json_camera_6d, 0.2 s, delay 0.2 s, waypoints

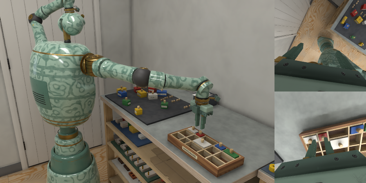R 314 169 1240, 1 94 34, 51 29 -81, 26. L -449 -424 1734, 7 91 41, 77 21 -60, 110. Base. Camera 680, -1 -94 -34
{"right": {"position": [0.314, 0.169, 1.240], "rotation": [0.863, -0.185, 0.471, 0.506, 0.289, -0.813], "gripper": 0.026}, "left": {"position": [-0.449, -0.424, 1.734], "rotation": [0.632, -0.360, 0.686, 0.771, 0.209, -0.601], "gripper": 0.110}, "base": [0.000, 0.000, 0.000]}

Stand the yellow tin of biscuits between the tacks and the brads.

{"right": {"position": [0.287, 0.122, 1.340], "rotation": [0.861, -0.183, 0.475, 0.508, 0.288, -0.812], "gripper": 0.026}, "left": {"position": [-0.449, -0.423, 1.734], "rotation": [0.632, -0.360, 0.686, 0.771, 0.209, -0.601], "gripper": 0.110}, "base": [0.000, 0.001, 0.000]}
